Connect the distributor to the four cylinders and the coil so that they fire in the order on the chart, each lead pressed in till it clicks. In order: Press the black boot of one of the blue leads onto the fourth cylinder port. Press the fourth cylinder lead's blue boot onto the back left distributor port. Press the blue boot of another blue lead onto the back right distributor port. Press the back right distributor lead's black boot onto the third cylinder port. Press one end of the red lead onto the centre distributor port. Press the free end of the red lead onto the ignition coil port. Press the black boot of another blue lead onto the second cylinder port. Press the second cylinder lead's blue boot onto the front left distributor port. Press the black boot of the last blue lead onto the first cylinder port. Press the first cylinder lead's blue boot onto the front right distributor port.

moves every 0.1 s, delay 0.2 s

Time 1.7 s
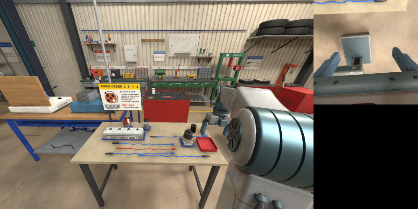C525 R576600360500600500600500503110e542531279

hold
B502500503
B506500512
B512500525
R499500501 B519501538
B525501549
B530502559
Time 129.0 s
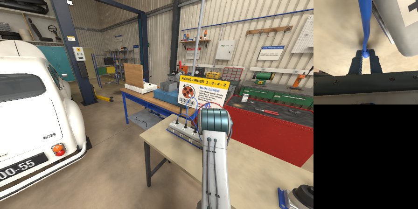C525 R590661368511593465595500530014e548555326

R481461518515515494500
R475460526520520492500
R470462531522523492500
R469464533522523492500
R469465534523523492500
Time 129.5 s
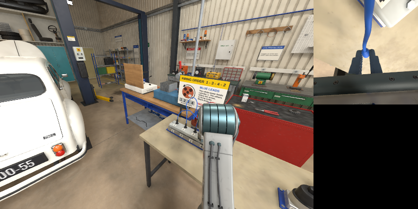C525 R583643375513598483599488508014e542545314

R469465534523523492500
R469465534523523492500
R472465536523523492500
R477466539523523491500
R485467543523523491500
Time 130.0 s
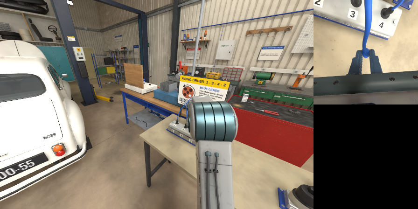C525 R567624393528595515590480461014e530539304

R500473546523523492500
R518480547522523492500
R535492545518519493500
R544503542513513495500
R549514539508507497500
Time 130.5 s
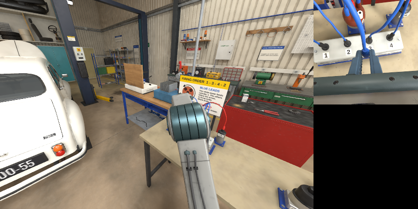C525 R562610413549581533566491425014e518544310

R547521537
R538527532
R529528524
R519523516
R513517510
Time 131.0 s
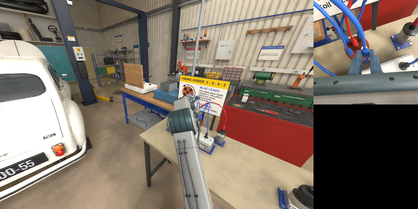C525 R583614434560571536552500414014e523559331

R507509505
hold
hold
hold
R500503500
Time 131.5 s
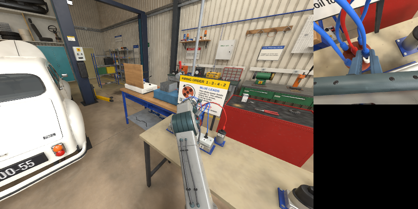C525 R591623440560571537552500415014e527565337

R500506499501500499500
R500507499
R500506499
R500507500
R500509500
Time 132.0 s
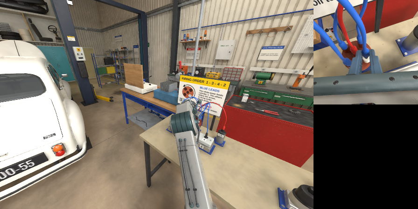C525 R591625440561570537552500415014e526566337

R500506500
hold
hold
R501507500
R501511500
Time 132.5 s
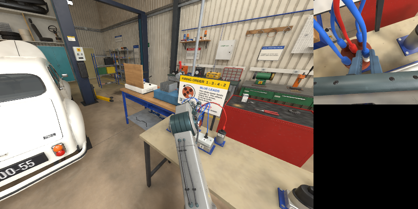C525 R591628440561570538552500415014e525566338

R501515500
R501518500
R501518500
R501514500
R501509500
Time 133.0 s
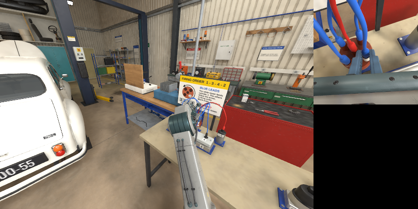C525 R591630441562569539552501415014e525567339

R501504500
R501500500498501502500
R501498500
R501497500
hold
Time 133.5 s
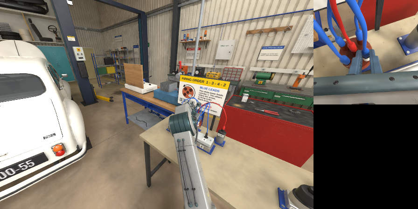C525 R591630440561570537552500415014e525567338

hold
hold
R500498500
R500499500501500499514
R500499500501500499509
R499500499500500500500
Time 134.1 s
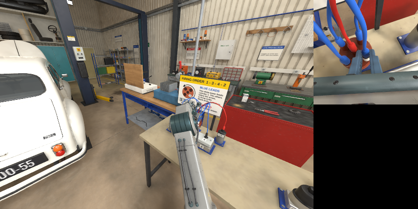C525 R591630440560571537552500414017e526567338

R495495497
R490487493
R483479488
R477474484
R471469478
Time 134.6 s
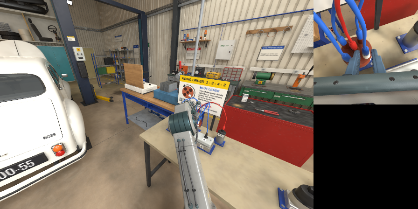C525 R589627439561570537552500414023e524565336

R467466473
R465469468
R464476464499500500513
R462485462
R462491460499500500515
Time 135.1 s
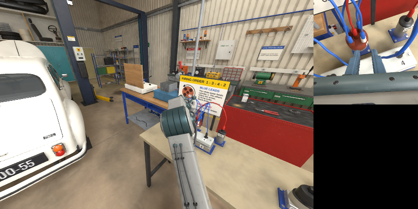C525 R572610425560570537552501415026e516552321

R465497462
R469500467500501500508
R476501474
R482501481
R491501489
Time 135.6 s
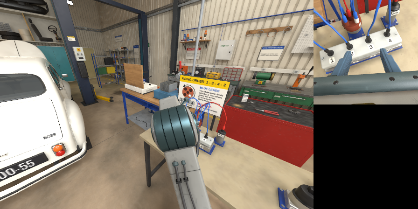C525 R554607406560570537552501415060e509542301

hold
hold
hold
hold
hold
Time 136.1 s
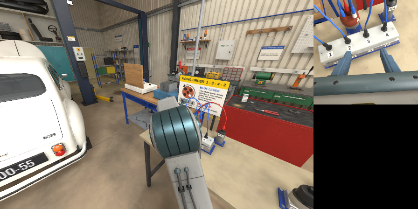C525 R550607402561571537552501414060e508540297

hold
hold
hold
hold
hold
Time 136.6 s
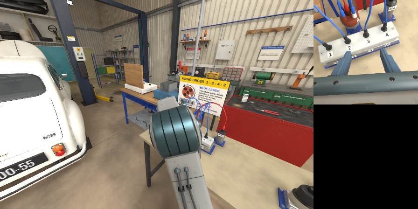C525 R550607403561571537552500414060e508540297

hold
hold
hold
hold
hold
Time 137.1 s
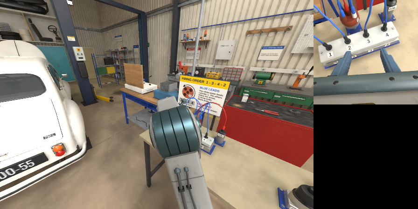C525 R550607403560571537552500414060e508540297

done
